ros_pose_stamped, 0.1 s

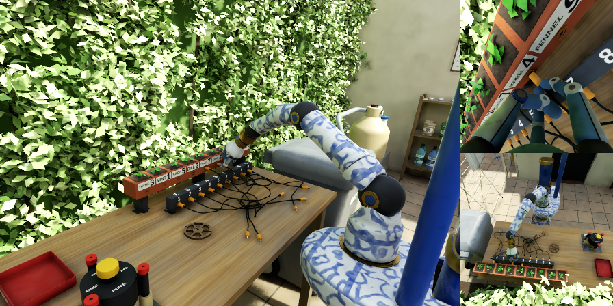R 777 -202 109, 63 7 -77, -76 -11 -64, 22, tips 0 29 102, 8 12 145, -8 11 144. Base. Camera -41 803 602, 58 -75 -32, -78 -62 4
pose: {position: {x: 0.7772, y: -0.2021, z: 0.1085}, orientation: {x: -0.708, y: 0.619, z: -0.229, w: 0.250}}
gripper: {position: 0.0222}
thumb: {thumb_x: 0.0000, thumb_y: 0.0288, thumb_z: 0.1021}
index: {index_x: 0.0080, index_y: 0.0123, index_z: 0.1446}
middle: {middle_x: -0.0084, middle_y: 0.0108, middle_z: 0.1443}
base: {forward: 0.0000, left: 0.0000, turn_left: 0.000}

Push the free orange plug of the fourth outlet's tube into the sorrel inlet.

pose: {position: {x: 0.7851, y: -0.2003, z: 0.1096}, orientation: {x: -0.707, y: 0.616, z: -0.235, w: 0.257}}
gripper: {position: 0.0069}
index: {index_x: -0.0071, index_y: -0.0005, index_z: 0.1340}
middle: {middle_x: 0.0084, middle_y: -0.0012, middle_z: 0.1329}
base: {forward: 0.0002, left: 0.0001, turn_left: 0.000}
